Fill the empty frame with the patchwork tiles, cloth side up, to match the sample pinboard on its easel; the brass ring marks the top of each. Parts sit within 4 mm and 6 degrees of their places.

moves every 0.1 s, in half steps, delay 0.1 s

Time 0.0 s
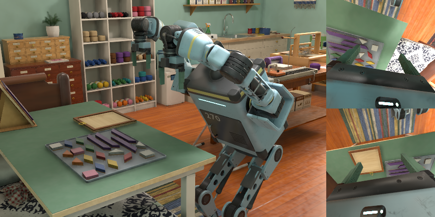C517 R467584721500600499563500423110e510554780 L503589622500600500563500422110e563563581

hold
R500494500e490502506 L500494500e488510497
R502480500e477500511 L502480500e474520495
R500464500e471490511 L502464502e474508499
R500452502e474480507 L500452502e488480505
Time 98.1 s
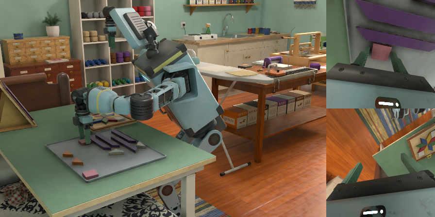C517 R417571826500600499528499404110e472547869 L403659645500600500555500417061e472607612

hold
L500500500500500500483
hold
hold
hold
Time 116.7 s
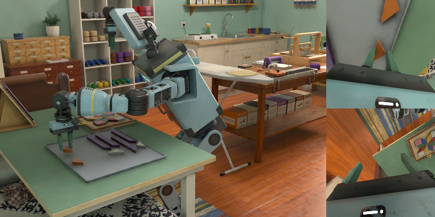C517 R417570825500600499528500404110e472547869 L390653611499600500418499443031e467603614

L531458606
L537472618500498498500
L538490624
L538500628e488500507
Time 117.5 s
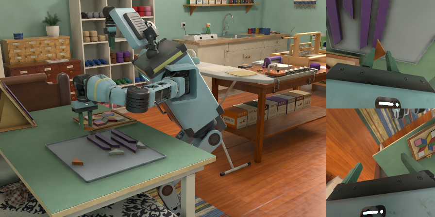C517 R417570826500600499528500404110e472547869 L404645658500600499419499442031e467600614

L538502628e448502544
L538498628e444500552
L538500628e441498559
L538502628e439498569
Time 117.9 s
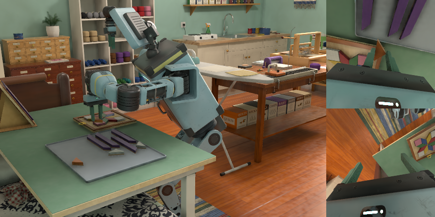C517 R417570825500600499528500404110e472547869 L412645683500600499419500442031e456601623

L538500628e438498577
L538500626e440498587
L538502624e446498594
L535514614
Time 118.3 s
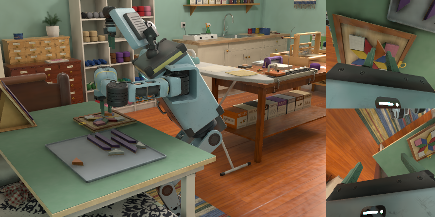C517 R417571826500600499528500404110e472548869 L421645714500600500419500442031e442600640

L530528599
L523528571502500500500
L514520545
L507510520
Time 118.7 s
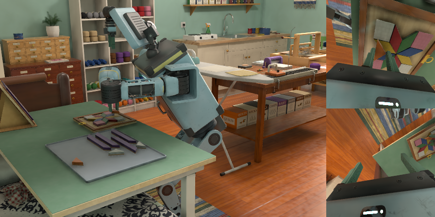C517 R416571826500600499528500404110e472547869 L427649735500600500419500442031e435602658

hold
hold
hold
hold
L500506502
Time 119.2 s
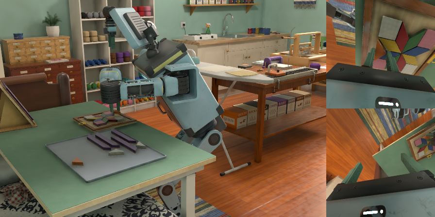C517 R417571826500600499528500404110e472547869 L428650737500600500419500442031e434603660

L500514504
L500518502
L500518500
L498514496
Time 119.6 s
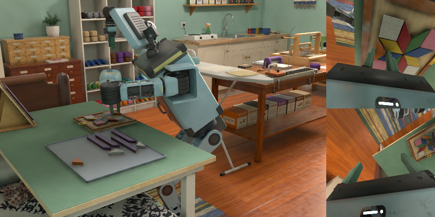C517 R417571826500600499528499404110e472547869 L428653738500600500419500442031e434604661

L496512494
L496506496
hold
hold
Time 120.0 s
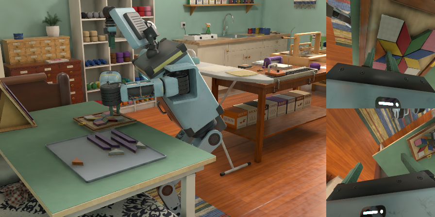C517 R417571825500600499528499404110e472547869 L428655737500600500419500442031e434606660

L500500500
L500500500500500500509
hold
hold
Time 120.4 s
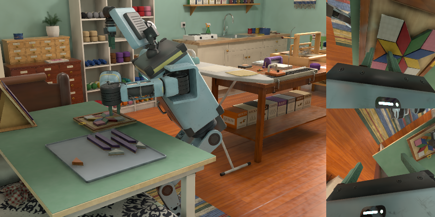C517 R417571826500600499528499404110e472547869 L428655737500600500419500442040e434606660

hold
L500498500
L500484500
L500468496
L505462480
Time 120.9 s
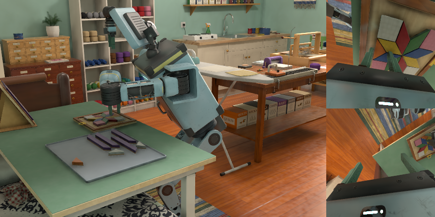C517 R417571826500600499528499404110e472547869 L428653737500600500419500442040e434605660

L510464456
L516470421e527480423
L523476391e545486398
L528486377e561498385
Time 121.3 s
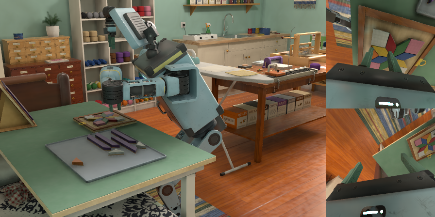C517 R416571826500600499528499404110e472547869 L430646724500600500419500442040e437601651

L528496373e577504381
L528500373e589504388
L528500373e601504396
L528502373e615502401
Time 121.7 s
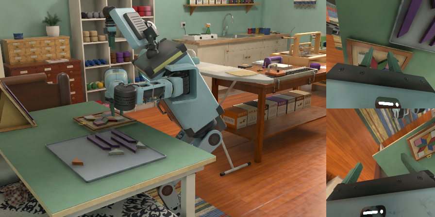C517 R417571826500600499528499404110e472547869 L436644697500600501419500442040e454601626

L528502373
L528500373
L528500373
L528502375
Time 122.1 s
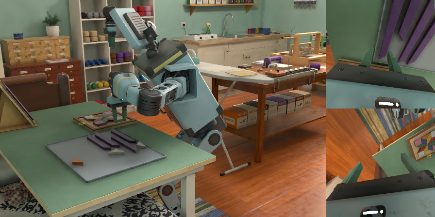C517 R417571825500600499528499404110e472547869 L442645670500600501419500442040e480602607

L528508377
L525522387
L522534403
L515532429
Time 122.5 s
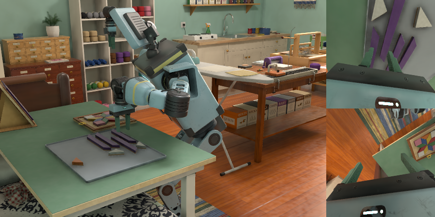C517 R417570825500600499528499404110e472547869 L448648645500600501419501442040e508602600

L508522454
L503510480
hold
L500500500
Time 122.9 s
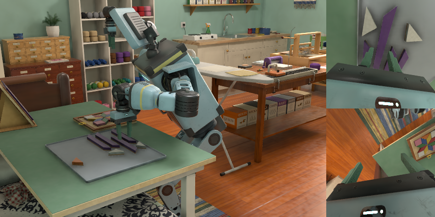C517 R417571826500600499528499404110e472547869 L450652636500600500419500442040e518602600

hold
L500502500500498500492
L500516500
L500528500500500500500
L500530500
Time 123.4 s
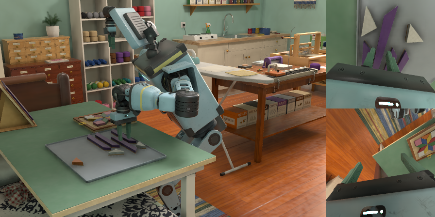C517 R417571826500600499528499404110e472547869 L450654636500600500419500441032e518602600

L500526500
L500514500
L500504500
hold
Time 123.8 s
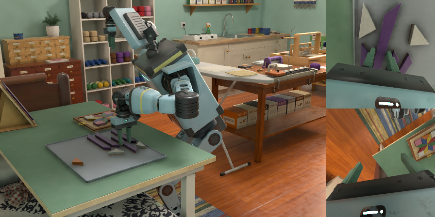C517 R417571826500600499528500404110e472547869 L450658636500600500419500442032e518603600

hold
L500500500500500500489
hold
hold
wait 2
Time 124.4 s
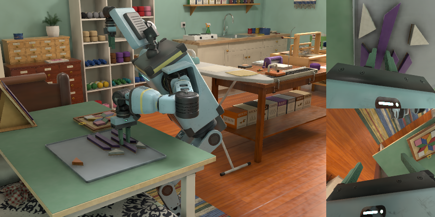C517 R417571826500600499528500404110e472547869 L450658636500600500419500442023e518603600

L500500500500500500497
L500490500
L500472500
L500464510500508500500
L497466524500520500500
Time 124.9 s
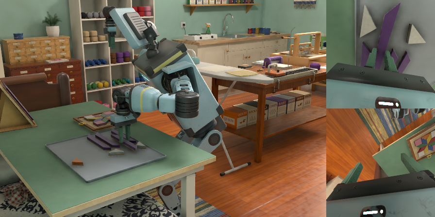C517 R417571825500600499528500404110e472547869 L450655636500600500419500442023e518603600

L492464546500538500500e460494500
L489456568500558500500e440490501
L488460580500568500500e424492507
L488480586500572500500e420498508
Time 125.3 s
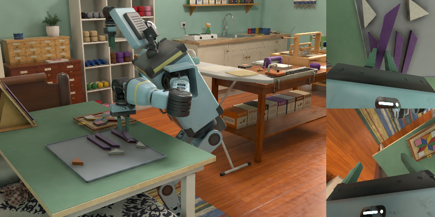C517 R417570825500600499528500404110e472547869 L449647646500600500406500466023e510601600

L488494586500572500500
L488500584500572500500
L488500584500572500500
L488500586500572498500
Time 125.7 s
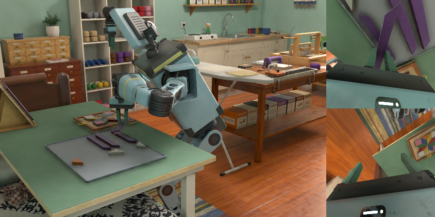C517 R417571825500600499528500404110e472547869 L446645666500600500403500526023e492601603

L486500585500572500500
L486500583502572500500e412502548
L488500584502572500500e415496554
L488500584500572500500
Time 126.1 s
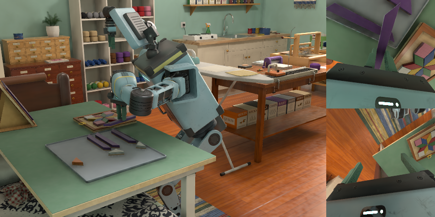C517 R417571826500600500528500404110e472547869 L443645682500600500426500568023e472603611

L488500586500572500500
L486500585500570500500
L488500584502570500500
L488500584502572500500
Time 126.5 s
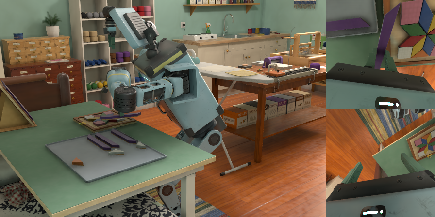C517 R417571826500600500528500404110e472547869 L440644703500600500478500598023e454603626

L488500584500572500500e444492578
L488500586500572500500e450468578
L488502586502572500500e459470576
L488506584502572500500
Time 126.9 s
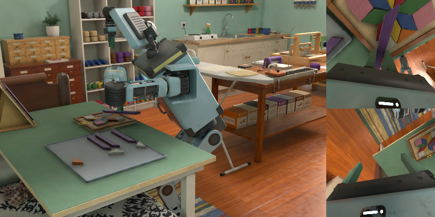C517 R417571826500600500528500404110e472547869 L437645721501600500532500595023e441600642

L488512580502570500500
L489522574500564500500
L491526560500550500500
L494518540502534500500
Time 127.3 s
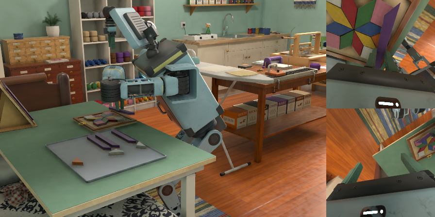C517 R417571826500600499528500404110e472547869 L435648738501600499573500568023e434601659

L497510522502520502500
hold
L500502502
hold
